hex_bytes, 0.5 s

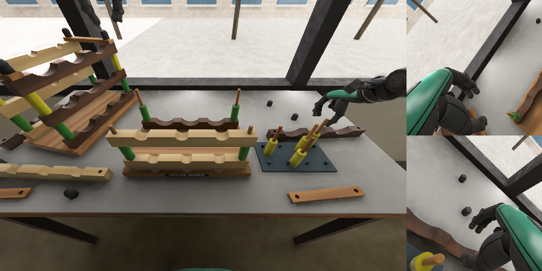R 439 329 416, 1 100 0, -6 0 100, 44, tips 15 17 124, 24 76 126, 6 76 126, -10 40 66, -22 39 60. L -227 43 433, 0 100 1, -44 0 -90, 40, tips 15 -19 124, 23 -74 125, 6 -75 126, -10 -41 66, -22 -39 59. Base. Head 0 30. Camera 1184, 0 71 70, 100 0 0

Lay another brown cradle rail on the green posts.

7B57EB9157FF8097FD8AF80080080080080080080080080080080080080080080080080080080080080095A800800800800800800800800800800800800800800800800800800800800
